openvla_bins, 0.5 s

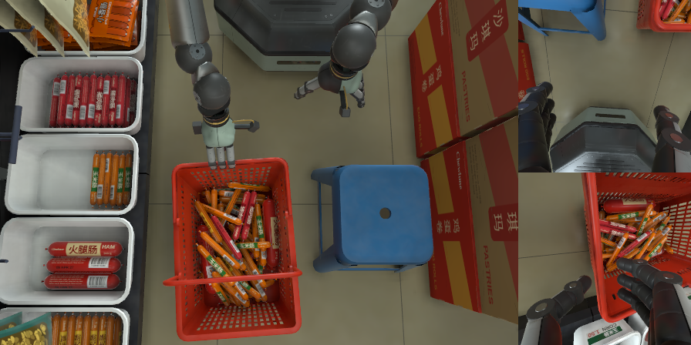R -94 -46 997, 2 53 85, 7 84 -53, 33, tips 0 -26 145, 23 24 146, 0 24 146, -23 24 146. L 171 -188 925, 0 17 98, -100 0 0, 126, tips 0 76 145, 23 -74 147, 0 -74 147, -23 -74 147. Camera 1270, 0 -18 -98

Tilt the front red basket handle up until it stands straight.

138 136 154 128 128 130 67 128 128 128 128 128 128 128 128 128 128 128 128 128 128 128 128 128 128 255 128 128 128 128 128 128 128 128 128 128 128 128
